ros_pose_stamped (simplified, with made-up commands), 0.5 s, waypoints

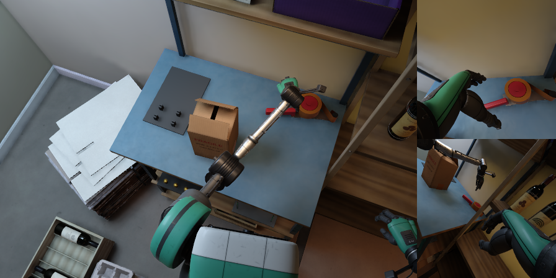R 397 -275 268, 25 27 -93, 64 67 37, 22, tips 15 28 125, 23 66 126, 7 66 126, -10 40 66, -22 39 59. L 703 198 206, 13 -16 -98, -76 -65 0, 96, tips 15 12 123, 21 -106 124, 4 -106 125, -12 -107 122, -27 -102 104. Base. Camera -19 1 1448, 28 28 -92, 56 -82 -8
right_pose: {position: {x: 0.3974, y: -0.2747, z: 0.2683}, orientation: {x: 0.364, y: 0.912, z: 0.176, w: 0.065}}
right_gripper: {position: 0.0224}
right_thumb: {thumb_x: 0.0150, thumb_y: 0.0283, thumb_z: 0.1247}
right_index: {index_x: 0.0234, index_y: 0.0658, index_z: 0.1258}
right_middle: {middle_x: 0.0067, middle_y: 0.0655, middle_z: 0.1256}
right_ring: {ring_x: -0.0096, ring_y: 0.0404, ring_z: 0.0659}
right_little: {little_x: -0.0216, little_y: 0.0393, little_z: 0.0591}
left_pose: {position: {x: 0.7026, y: 0.1980, z: 0.2064}, orientation: {x: 0.903, y: -0.416, z: 0.092, w: 0.045}}
left_gripper: {position: 0.0960}
left_thumb: {thumb_x: 0.0152, thumb_y: 0.0122, thumb_z: 0.1230}
left_index: {index_x: 0.0209, index_y: -0.1058, index_z: 0.1241}
left_middle: {middle_x: 0.0040, middle_y: -0.1065, middle_z: 0.1254}
left_ring: {ring_x: -0.0122, ring_y: -0.1066, ring_z: 0.1220}
left_little: {little_x: -0.0274, little_y: -0.1018, little_z: 0.1036}
base: {forward: 0.0000, left: 0.0000, turn_left: 0.000}

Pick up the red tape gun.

right_pose: {position: {x: 0.3965, y: -0.2745, z: 0.1886}, orientation: {x: 0.365, y: 0.912, z: 0.177, w: 0.068}}
right_gripper: {position: 0.0230}
right_thumb: {thumb_x: 0.0148, thumb_y: 0.0283, thumb_z: 0.1247}
right_ring: {ring_x: -0.0097, ring_y: 0.0408, ring_z: 0.0650}
right_little: {little_x: -0.0213, little_y: 0.0395, little_z: 0.0589}
left_pose: {position: {x: 0.7028, y: 0.1981, z: 0.1285}, orientation: {x: 0.903, y: -0.417, z: 0.093, w: 0.041}}
left_thumb: {thumb_x: 0.0151, thumb_y: 0.0128, thumb_z: 0.1225}
left_index: {index_x: 0.0209, index_y: -0.1060, index_z: 0.1244}
left_middle: {middle_x: 0.0038, middle_y: -0.1066, middle_z: 0.1256}
left_ring: {ring_x: -0.0126, ring_y: -0.1063, ring_z: 0.1219}
left_little: {little_x: -0.0280, little_y: -0.1043, little_z: 0.1021}
base: {forward: -0.0001, left: 0.0001, turn_left: 0.000}
